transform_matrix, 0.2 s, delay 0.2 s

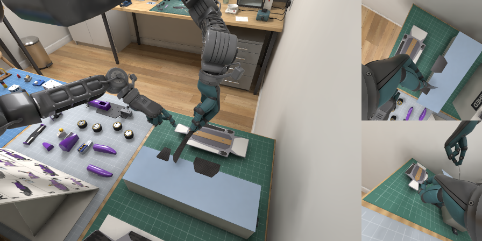R 188 -40 905, 19 -1 -98, 98 -5 19, 0, tips 33 78 95, 29 110 121, 6 40 64, -10 38 58. L 359 -114 1040, -32 -75 -58, -29 -51 81, 0, tips 15 -39 124, 17 -50 125, 6 -44 63, -10 -42 56. Base. Camera 468 -461 1470, -27 62 -74, 92 38 -2
right matrix: 0.055 0.981 0.185 0.188 0.999 -0.053 -0.012 -0.040 -0.002 0.186 -0.983 0.905; gripper: 0.000; thumb: 0.033 0.078 0.095; index: 0.029 0.110 0.121; middle: 0.006 0.040 0.064; ring: -0.010 0.038 0.058
left matrix: 0.903 -0.286 -0.320 0.359 -0.426 -0.509 -0.748 -0.114 0.051 0.812 -0.582 1.040; gripper: 0.000; thumb: 0.015 -0.039 0.124; index: 0.017 -0.050 0.125; middle: 0.006 -0.044 0.063; ring: -0.010 -0.042 0.056
base: 0.000 0.000 0.000

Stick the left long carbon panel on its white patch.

right matrix: 0.055 0.981 0.185 0.188 0.998 -0.053 -0.012 -0.040 -0.002 0.185 -0.983 0.905; thumb: 0.033 0.078 0.094
left matrix: 0.574 -0.490 -0.656 0.379 -0.818 -0.322 -0.476 -0.090 0.022 0.810 -0.586 1.023; thumb: 0.016 -0.050 0.120; index: 0.019 -0.041 0.121; middle: 0.006 -0.044 0.064
